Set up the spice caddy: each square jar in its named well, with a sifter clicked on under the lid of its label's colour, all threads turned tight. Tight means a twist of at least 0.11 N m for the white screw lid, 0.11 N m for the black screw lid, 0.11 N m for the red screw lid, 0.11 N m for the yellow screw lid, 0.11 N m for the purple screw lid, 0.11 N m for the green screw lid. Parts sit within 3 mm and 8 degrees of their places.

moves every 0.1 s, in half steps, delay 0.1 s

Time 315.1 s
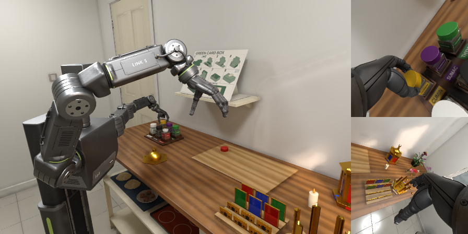C517 R523548418500600500598500478081t513490603i518589604m503590605r489590602l476588586e432527397 L472635672499600501406499467041t513488604i520436605m506434605r492466550l482466545e418592600

L499498499500494500500t500490499i499504500m500505499r500500499l500499499
L499498499500486500500t500497500i500501500m500502500r500501500l500499500
L499500499500460500500t500501500i500499500m500499500r500500501l500500501
L497500497500434500500t500501500i500499500m500499500r500500501
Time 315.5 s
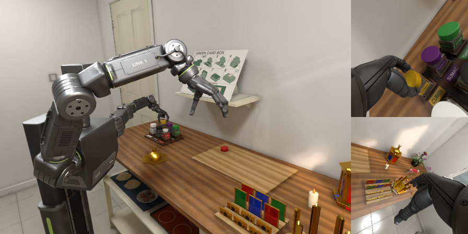C517 R523548418500600500598500478081t513490603i518589604m503590605r489590602l476588586e432527397 L473635672499600501407499464042t513489605i520435605m506434605r492466548l482465543e417592600

L497498497500404500500t500501500i500498500m500498500
L497498497501382499500t500502500i500498500m500497500
L500496497501368499500t500504500i500495500m500495500r500500501e500448494
L500498497503364497500t500503500i500495500r500500502l501501502
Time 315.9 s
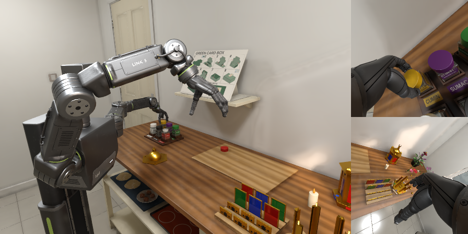C517 R523548418500600500598500478081t513490603i518589604m503590605r489590602l476588586e432527397 L472635672497600499433498426046t513491605i520433605m506432605r492466549l482466544e409586599

L501496499503362497500r500501503l501501503
L500498500504368499500l501502503
L499498499503402500500r500500502
Lr500500502l500500502
